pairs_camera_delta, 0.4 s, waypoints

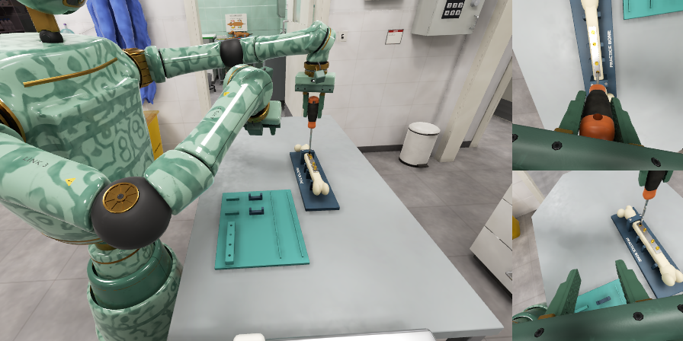R 15 -109 670, 14 21 97, 99 6 -16, 50. L 179 -181 797, 5 83 56, -95 -13 29, 33. Base. Camera 1345, -3 -84 -54

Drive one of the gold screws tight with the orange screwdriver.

R: position x=+0 y=+0 z=+0 | L: position x=+1 y=+0 z=+0 rotation rx=+2.2 ry=+31.6 rz=+20.4 grip=-33 | base forward=+0 left=+0 turn_left=+0.0
